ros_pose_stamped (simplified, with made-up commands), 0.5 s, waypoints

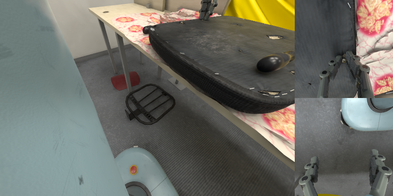R 217 -241 588, 0 0 -100, 0 100 0, 104. L 677 402 818, 0 0 -100, 35 94 0, 9. Camera 123 63 944, 35 52 -78, 83 -55 0
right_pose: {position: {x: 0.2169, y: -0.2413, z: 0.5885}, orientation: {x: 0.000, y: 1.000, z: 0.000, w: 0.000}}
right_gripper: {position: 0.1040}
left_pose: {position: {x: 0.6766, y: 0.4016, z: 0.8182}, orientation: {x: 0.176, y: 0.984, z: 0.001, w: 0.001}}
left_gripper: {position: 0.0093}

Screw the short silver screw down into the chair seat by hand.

right_pose: {position: {x: 0.2170, y: -0.2412, z: 0.5885}, orientation: {x: 0.000, y: 1.000, z: 0.000, w: 0.000}}
left_pose: {position: {x: 0.6771, y: 0.4029, z: 0.8176}, orientation: {x: 0.699, y: 0.715, z: 0.004, w: 0.001}}
left_gripper: {position: 0.0085}
